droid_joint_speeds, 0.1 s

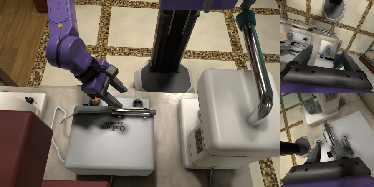R joints 127 63 51 79 115 86 -94, 575 -349 218, 18 56 -81, 95 -30 1, 44. L joints 152 -4 59 65 19 -119 94, 420 -60 420, 0 0 -100, 0 100 0, 94. Torso joints 782. Camera 856 -333 784, -46 8 -89, 6 100 5

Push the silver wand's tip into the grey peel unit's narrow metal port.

[-0.25, -0.41, 0.03, -0.54, 0.06, 0.39, -0.63, 0.54, 0.01, 0.00, 0.00, 0.00, 0.00, 0.00, 0.01, 0.00, 0.000]
